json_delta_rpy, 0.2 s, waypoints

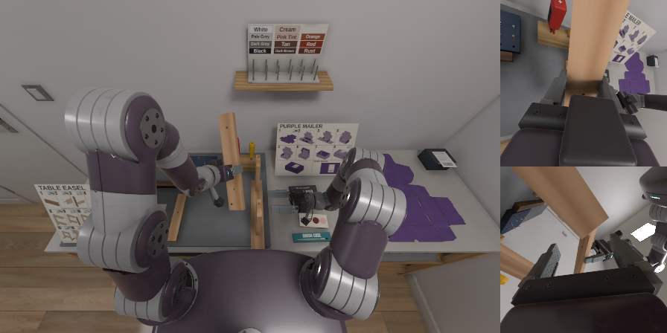R 353 -97 249, 2 100 1, -86 1 50, 94. L 437 56 345, 64 -43 -64, -21 -90 39, 60. Base. Head -1 53. Camera 17 -3 921, 60 -1 -80, -2 -100 0

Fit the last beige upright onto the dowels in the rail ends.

{"right": {"position": {"x": -10.0, "y": 0.2, "z": -50.0}, "rotation": {"roll": -0.7, "pitch": -13.2, "yaw": -0.4}}, "left": {"position": {"x": -9.8, "y": 10.2, "z": -10.0}, "rotation": {"roll": 9.0, "pitch": 5.6, "yaw": 7.2}, "grip": 0.53}, "base": {"forward": -0.2, "left": -0.5, "turn_left": 0.0}}
